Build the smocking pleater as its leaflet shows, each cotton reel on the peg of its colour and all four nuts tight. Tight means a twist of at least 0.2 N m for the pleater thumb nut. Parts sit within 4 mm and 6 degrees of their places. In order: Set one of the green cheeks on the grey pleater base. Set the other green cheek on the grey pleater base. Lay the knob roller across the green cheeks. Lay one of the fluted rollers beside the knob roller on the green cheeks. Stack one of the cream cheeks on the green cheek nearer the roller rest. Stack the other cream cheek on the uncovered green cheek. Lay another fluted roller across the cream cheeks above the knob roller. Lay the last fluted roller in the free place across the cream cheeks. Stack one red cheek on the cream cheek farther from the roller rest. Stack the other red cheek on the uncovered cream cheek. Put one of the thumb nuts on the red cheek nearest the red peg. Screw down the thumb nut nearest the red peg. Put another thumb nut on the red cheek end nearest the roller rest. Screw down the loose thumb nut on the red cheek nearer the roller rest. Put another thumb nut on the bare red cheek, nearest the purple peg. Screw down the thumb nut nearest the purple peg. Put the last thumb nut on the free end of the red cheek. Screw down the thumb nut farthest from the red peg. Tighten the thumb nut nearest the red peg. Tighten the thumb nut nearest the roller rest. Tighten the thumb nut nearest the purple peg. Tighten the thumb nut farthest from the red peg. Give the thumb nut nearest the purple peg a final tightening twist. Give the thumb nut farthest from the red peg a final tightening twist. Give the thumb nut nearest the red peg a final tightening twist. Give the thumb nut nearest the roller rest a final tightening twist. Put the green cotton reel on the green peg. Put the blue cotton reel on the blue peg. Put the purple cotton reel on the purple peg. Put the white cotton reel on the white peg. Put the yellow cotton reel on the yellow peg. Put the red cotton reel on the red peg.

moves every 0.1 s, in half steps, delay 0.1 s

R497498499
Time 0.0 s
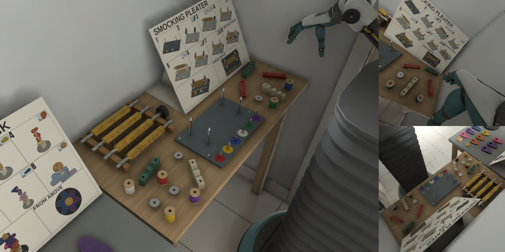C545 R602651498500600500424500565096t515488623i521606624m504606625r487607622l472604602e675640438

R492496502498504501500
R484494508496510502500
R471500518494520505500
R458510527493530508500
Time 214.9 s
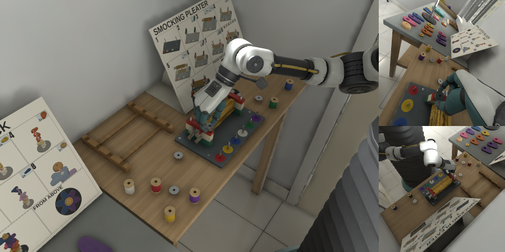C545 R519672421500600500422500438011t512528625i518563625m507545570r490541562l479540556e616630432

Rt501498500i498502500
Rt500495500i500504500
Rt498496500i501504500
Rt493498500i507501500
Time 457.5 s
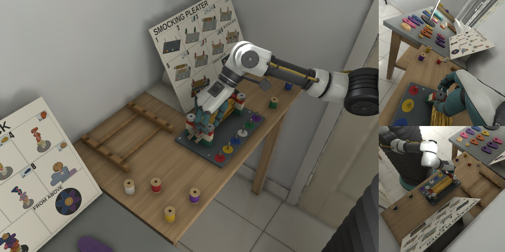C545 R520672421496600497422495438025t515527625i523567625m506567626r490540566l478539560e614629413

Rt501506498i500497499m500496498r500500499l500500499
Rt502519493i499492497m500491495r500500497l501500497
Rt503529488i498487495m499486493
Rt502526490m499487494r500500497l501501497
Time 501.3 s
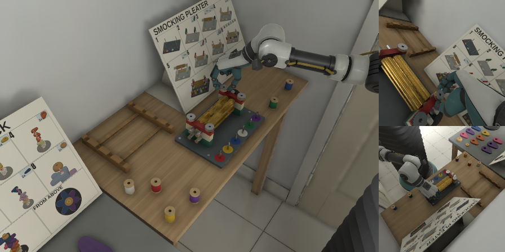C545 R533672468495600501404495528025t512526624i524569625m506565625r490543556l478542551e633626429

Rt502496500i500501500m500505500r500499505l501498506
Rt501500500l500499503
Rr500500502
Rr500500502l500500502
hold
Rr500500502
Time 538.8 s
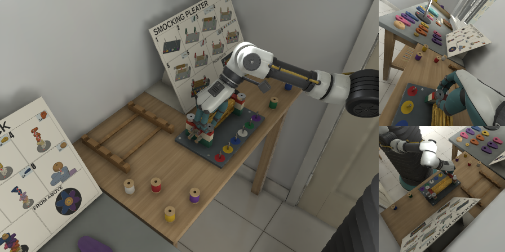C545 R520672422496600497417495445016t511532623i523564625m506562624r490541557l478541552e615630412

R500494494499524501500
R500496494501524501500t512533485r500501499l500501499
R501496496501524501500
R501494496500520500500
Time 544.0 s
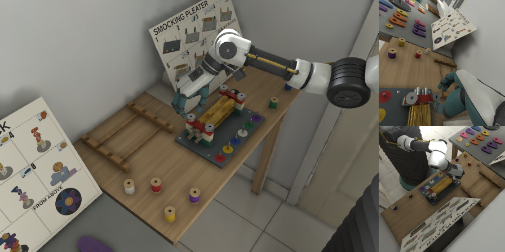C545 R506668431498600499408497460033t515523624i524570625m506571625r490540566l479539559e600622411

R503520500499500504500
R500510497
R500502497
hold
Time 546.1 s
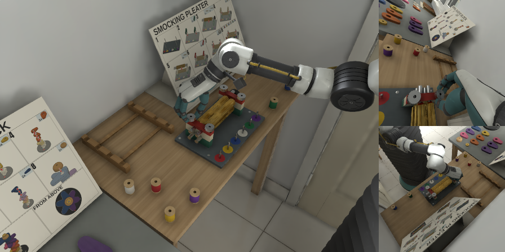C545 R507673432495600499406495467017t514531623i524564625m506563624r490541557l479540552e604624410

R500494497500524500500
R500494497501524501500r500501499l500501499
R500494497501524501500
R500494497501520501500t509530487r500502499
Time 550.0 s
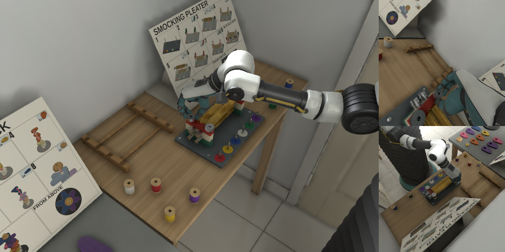C545 R507673433495600502404495528014t513533623i522565625m505558622r490543556l478542551e608631398

hold
Rt513529486m500495497
R501496499500500500500
hold
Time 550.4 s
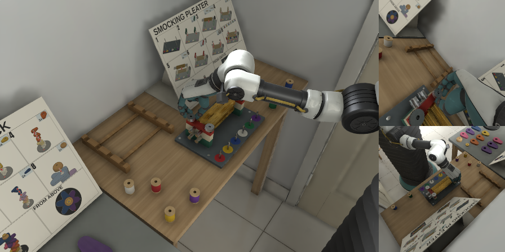C545 R507673433496600503404495527012t515533623i522566625m505555621r490543556l478542551e608631399

hold
Rt508530486i499476492m500496500
hold
Rt506528487i498476491
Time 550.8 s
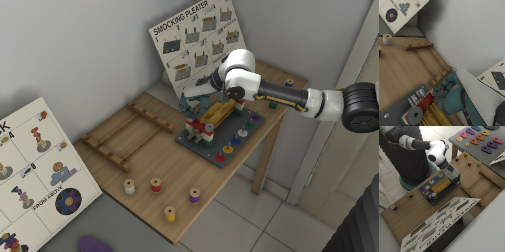C545 R508673435496600504404495527007t520536622i522565625m505551619r490543556l478542551e608631399

hold
hold
Rt506522491i498481493
Rt503509497i500492498
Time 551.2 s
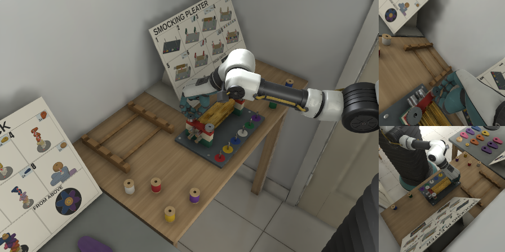C545 R508673435496600504404495527004t518537622i522565625m505548619r490543556l478542551e608631399

Rt501499500i501501500m500501500
Rt501498500i501503500m500503501
Rt502497500i500505500m500506501
Rt501490501i500509500m500516504r500499502l500499501
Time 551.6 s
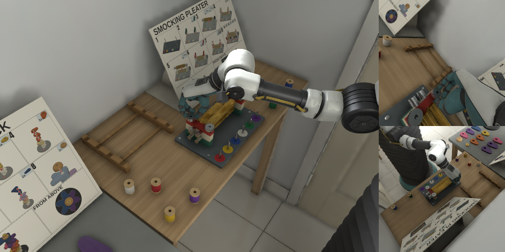C545 R507672434496600503404495527011t516533623i523568626m505550619r490543556l478542551e608631399

Rt501489501m501517505r500498506l500498505
Rt500489500i501501499m501516504r500498504l500499504
Rt499496500i501497500m501508502r500498506l501499506
Rt499500500m500504501r500499505
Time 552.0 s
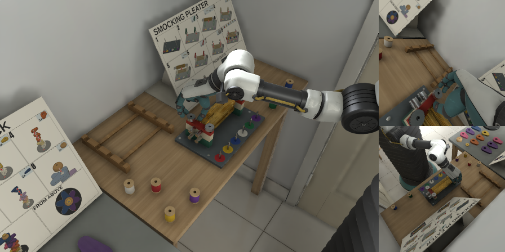C545 R507672433496600503404495527035t516521624i523574625m506569624r490541560l478540555e608631399

Rl501499504
Rr500500502l500500502
Rr500500501
Rr500500501
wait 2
R499478490497502503500t499497500i500503500m500504500
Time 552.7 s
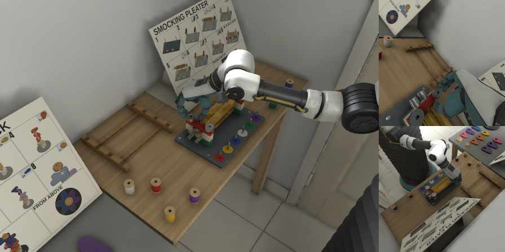C545 R507673433496600503404495527034t516522624i524572626m506571625r490540566l478539559e608631399

R500458486497504503500
R523452497497510503500
R552462519500520503500
R584478540500528503500
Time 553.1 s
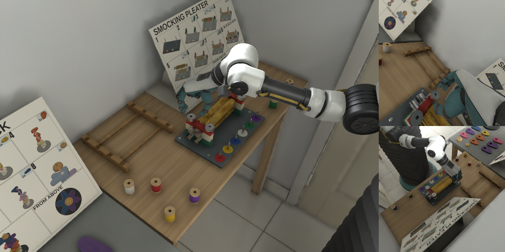C545 R509666433494600501405494532040t515519624i524574626m506575625r490540566l478539559e609632399

R601486549501534504500
R610496552501538504500
R608498551503538503500
R606502551503538503500
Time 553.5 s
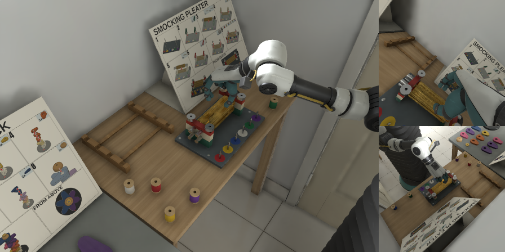C545 R529664443491600504416491553041t515519624i524575626m506575625r490540566l478539559e626637406

R604504549503538503500
R606508551503538503500
R606508551503538503500
R606514551503538503500
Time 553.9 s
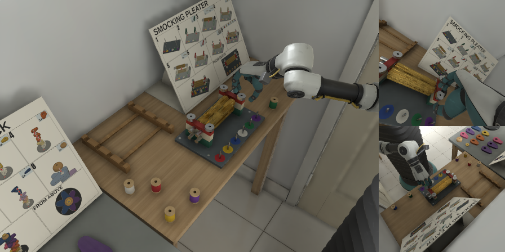C545 R550666453491599508433488573041t515519624i524575626m506575625r490540566l478539559e647636415

R603518551504536501500
R596528546504534501500
R584534540504532501500
R565540529501524501500
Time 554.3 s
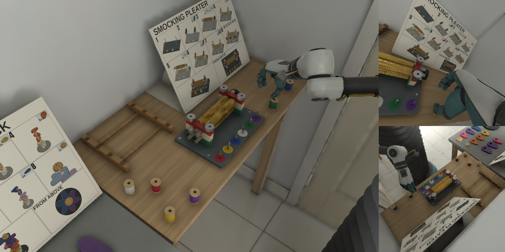C545 R570671463491599513452485587041t515519624i524575626m506575625r490540566l478539559e665628426

R539538517501514501500
R518530507501508499500
R506522503501504499500
hold
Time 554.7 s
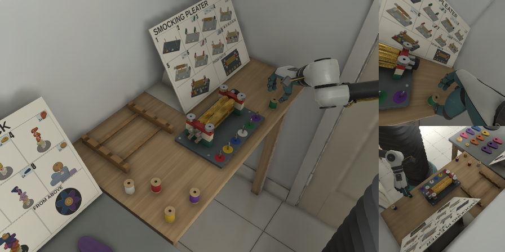C545 R578678467492599514461484591041t515519624i524575626m506575625r490540566l478539559e671625426

R499502499
hold
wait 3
R496498499
hold
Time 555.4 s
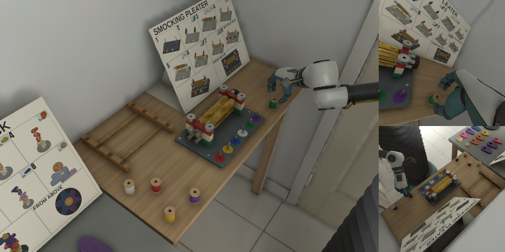C545 R578679467492599515461484591041t515519624i524575626m506575625r490540566l478539559e671626425

R497498497
hold
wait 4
R501500507501498499500
R504506516503498497500
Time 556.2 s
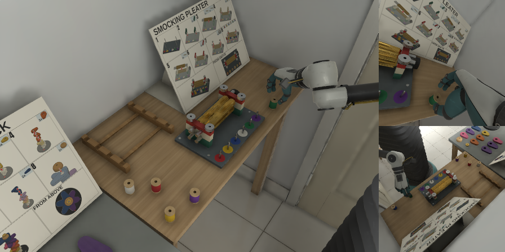C545 R578679467492599515461484591041t515519624i524575626m506575625r490540566l478539559e671627425

R503524514
R500538506
R500536500
R499522499
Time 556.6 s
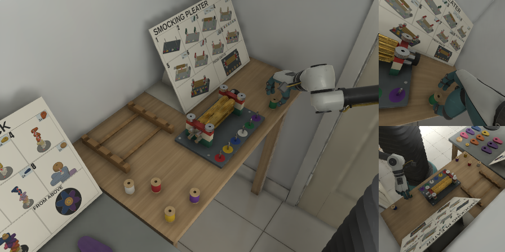C545 R578685470493599515460483590041t515519624i524575626m506575625r490540566l478539559e670628424

R499510499
hold
hold
Rt500505500i500494499m500495500
hold
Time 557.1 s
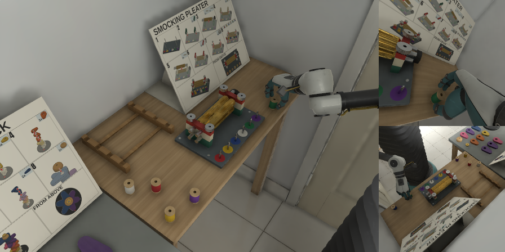C545 R578687470493599516460483590041t515519624i524575626m506575625r490540566l478539559e669629422

Rt500505500i500495500m500495500
Rt500504500i500496500m500495500
Rt500503500i500496500m500495500
Rt500503500i500495500m500495500
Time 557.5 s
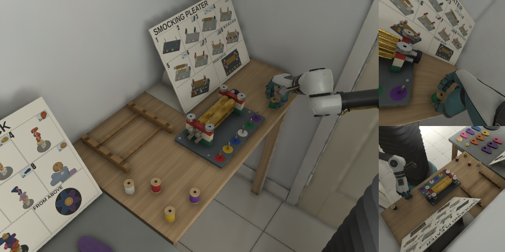C545 R578687470493599516460483590029t515525624i524568625m506569625r490540566l478539559e669629422

Rt500504500i500496500m500495500
Rt500501500i500496500m500495500
Rt500502500i500499500m500499500
Rt501507498i499498499m500498498r500500499l501500499
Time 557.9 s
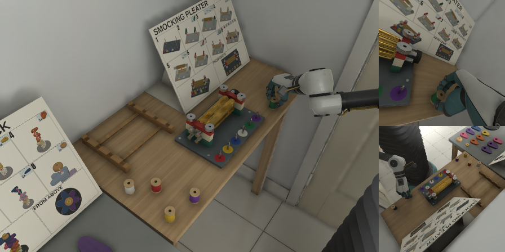C545 R578687470493599516460483590022t515526625i524564625m506564626r490540566l478539559e669629422

Rt501514496i499496498m500496497r500500497l501500497
Rt501515496i499494498m500494497
Ri499493498m500493498r500500497l501500497
Rt501512497r500500497l501500498
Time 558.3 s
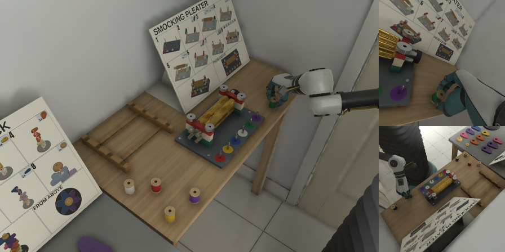C545 R578687470493599516460483590020t515529624i524564625m506564625r490540564l479539557e669629422

Rl501500498
Rr500500497l500500498
hold
Rr500501497l500500498
R500488497
